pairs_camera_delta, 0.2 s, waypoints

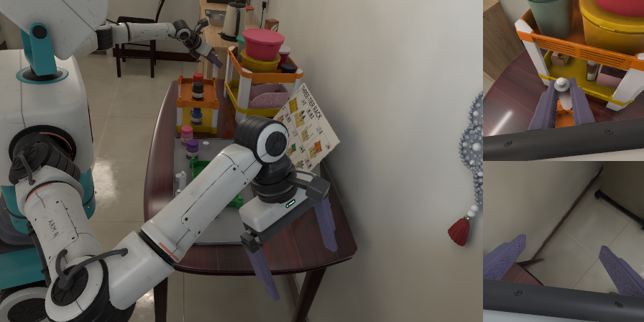R 106 183 659, 30 83 47, -78 50 -38, 128. L -105 -422 1642, 47 26 84, 70 48 -54, 20. Base. Camera 1626, 12 -81 -58

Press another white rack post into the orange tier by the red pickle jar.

R: position x=+0 y=+0 z=+0 rotation rx=-0.1 ry=-0.8 rz=-0.4 | L: position x=-4 y=-6 z=+15 rotation rx=+0.6 ry=-0.4 rz=-0.3 grip=-11 | base forward=+0 left=+0 turn_left=+0.0
